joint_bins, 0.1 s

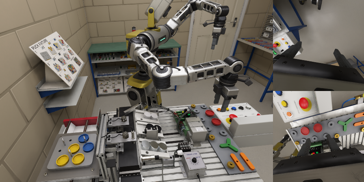R joints 76 39 -69 78 -103 100 0, 528 -239 1012, -1 0 -100, 59 -81 -1, 54. L joints -32 133 43 109 -56 81 -136, 396 244 1162, 0 0 -100, 0 100 0, 110. Torso joints 477. Base. Camera 520 -954 1485, -47 71 -53, 85 53 -4

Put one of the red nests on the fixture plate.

123 126 126 125 125 121 127 125 128 128 128 128 128 128 128 255 128 128 128 128
